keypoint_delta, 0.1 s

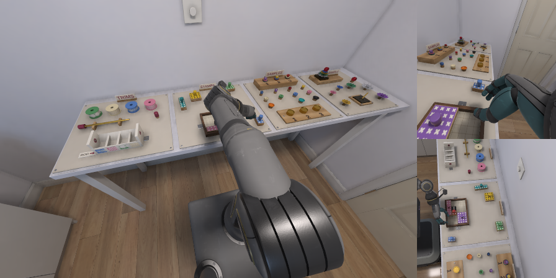R 140 390 430, 4 83 55, 100 1 -9, 29, tips 13 18 104, 17 60 106, 3 60 106. Camera 475, 0 79 62, 100 0 0

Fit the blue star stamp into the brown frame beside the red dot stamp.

R544506509525500504514500493t500500500i500500500m500500500
